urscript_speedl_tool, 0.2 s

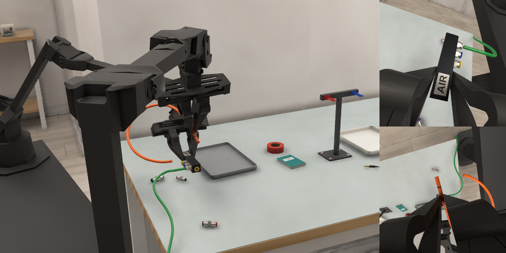R -14 349 939, -6 96 29, -94 4 -33, 5. L -34 507 1132, 18 76 -63, -95 -3 -32, 22. Camera 1423, -2 35 94, 100 6 0

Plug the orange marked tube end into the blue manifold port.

speedl(in_tool([-0.129, 0.149, 0.039, 0.05, -0.03, -1.42]), a=5) # right
rq_move(253) # right
speedl(in_tool([0.051, -0.015, -0.028, 0.11, -0.02, -0.12]), a=5) # left
rq_move(190) # left
